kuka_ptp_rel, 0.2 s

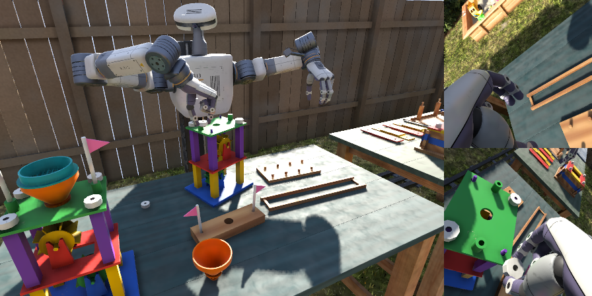R joints 109 46 -97 86 134 -77 -58, 535 -161 302, 0 -1 -100, -13 99 -1, 13, tips 15 27 124, 15 64 125, 7 45 62, -10 43 56, -22 41 51. L joints 124 77 -102 124 81 -78 48, 479 320 302, 0 0 -100, -100 0 0, 60, tips 15 -9 124, 24 -84 125, 6 -84 125, -10 -40 66, -22 -40 59. Torso joints 590. Base. Camera 1243 -389 529, -85 34 -40, 39 92 -4

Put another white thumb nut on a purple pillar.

R: PTP_REL {A1 -0.73, A2 -1.14, A3 1.15, A4 1.57, A5 0.04, A6 0.42, A7 -0.15}
R: GRIP(0.0)
L: PTP_REL {A1 0.02, A2 0.04, A3 0.02, A4 0.05, A5 0.01, A6 -0.02, A7 0.01}
L: GRIP(59.9)
